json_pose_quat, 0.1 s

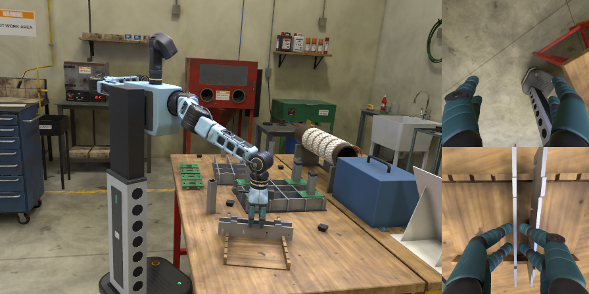R -18 -757 70, 0 0 -100, 72 69 0, 8, tips 19 -11 132, 19 13 131, -19 13 131, -19 -13 131. L 271 507 233, 0 0 -100, 41 -91 0, 112, tips 19 66 131, 19 -66 131, -19 -66 131, -19 66 131. Base. Camera -868 -1456 619, 67 70 -25, 74 -68 6
{"right": {"position": [-0.018, -0.757, 0.070], "rotation": [0.002, 0.391, 0.920, 0.000], "gripper": 0.008, "thumb": [0.019, -0.011, 0.132], "index": [0.019, 0.013, 0.131], "middle": [-0.019, 0.013, 0.131], "ring": [-0.019, -0.013, 0.131]}, "left": {"position": [0.271, 0.507, 0.233], "rotation": [0.000, -0.978, -0.208, 0.000], "gripper": 0.112, "thumb": [0.019, 0.066, 0.131], "index": [0.019, -0.066, 0.131], "middle": [-0.019, -0.066, 0.131], "ring": [-0.019, 0.066, 0.131]}, "base": [0.000, 0.000, 0.000]}

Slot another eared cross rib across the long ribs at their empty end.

{"right": {"position": [-0.018, -0.757, 0.059], "rotation": [0.003, 0.391, 0.920, -0.002], "gripper": 0.000, "thumb": [0.019, -0.005, 0.132], "index": [0.019, 0.008, 0.131], "middle": [-0.019, 0.008, 0.131], "ring": [-0.019, -0.008, 0.131]}, "left": {"rotation": [0.000, -0.978, -0.208, 0.001]}}
